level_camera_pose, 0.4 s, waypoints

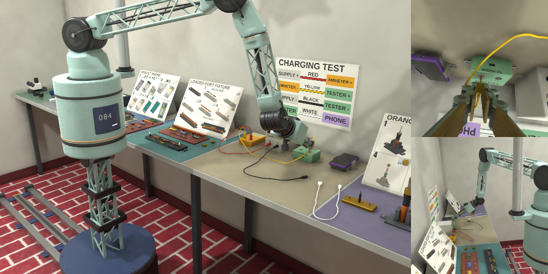R 454 580 1501, 59 54 61, -72 0 70, 10. Base. Camera 670, 0 34 94, 100 1 0
R614645625559554561428500570010 B500500500

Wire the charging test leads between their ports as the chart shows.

R614647625559554560429500570000
